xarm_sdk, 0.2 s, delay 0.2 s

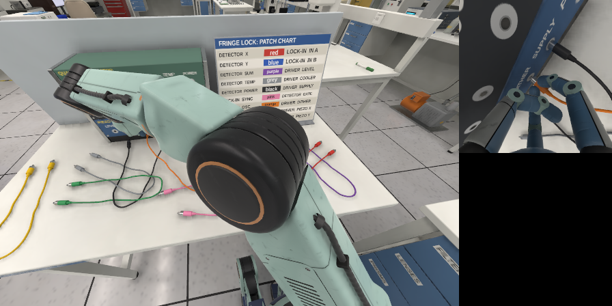R 557 424 924, 56 -1 -83, -83 1 -56, 17, tips 0 28 101, 10 6 145, -10 4 144. Base. Head -9 49. Camera 95 198 1276, 65 -10 -75, -15 -99 0
arm.set_servo_cartesian([556.7, 423.5, 923.5, -145.9, 0.2, -90.8])
arm.set_gripper_position(103)
arm.move_thumb(0.0, 27.6, 101.3)
arm.move_index(10.3, 6.2, 145.4)
arm.move_middle(-9.6, 3.8, 144.4)
base.move(0.0, 0.0, 0.0)
head.move(-8.6, 48.8)

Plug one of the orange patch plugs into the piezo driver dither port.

arm.set_servo_cartesian([566.9, 421.9, 925.2, -145.5, 0.2, -90.8])
arm.set_gripper_position(9)
arm.move_thumb(0.0, 27.5, 101.4)
arm.move_index(-6.2, -2.5, 135.7)
arm.move_middle(8.1, -3.3, 132.9)
base.move(0.1, 0.0, 0.0)
head.move(-8.8, 48.8)
